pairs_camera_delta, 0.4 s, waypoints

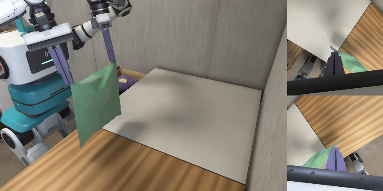R -241 -49 686, 23 87 43, -94 32 -14, 2. L -128 -152 860, 18 92 35, 24 31 -92, 2. Base. Camera 1417, -1 -86 -51

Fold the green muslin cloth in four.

R: position x=+12 y=-34 z=+37 rotation rx=-0.5 ry=+0.7 rz=-1.1 grip=-2 | L: position x=+12 y=-34 z=+36 rotation rx=-0.4 ry=+0.6 rz=-1.1 grip=+4 | base forward=+0 left=+0 turn_left=+0.0
